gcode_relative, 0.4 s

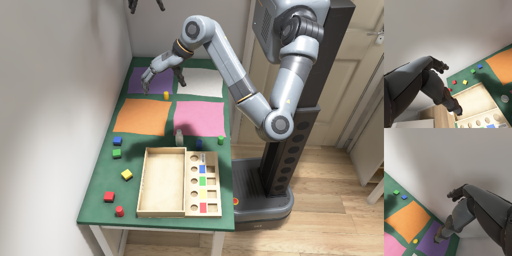R 554 -159 526, 0 0 -100, 100 0 0, 96, tips 17 -13 122, 29 106 124, 6 107 125, -18 107 121. L 504 240 453, 0 0 -100, -100 0 0, 96, tips 17 13 122, 29 -106 123, 6 -107 125, -18 -107 121. Base. Camera 494 1017 1051, -7 -69 -72, -100 10 0

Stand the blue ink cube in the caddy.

T1 G91 G1 X0.3 Y0.0 Z-0.1
M100 (base) 87.8 0.0 -0.1
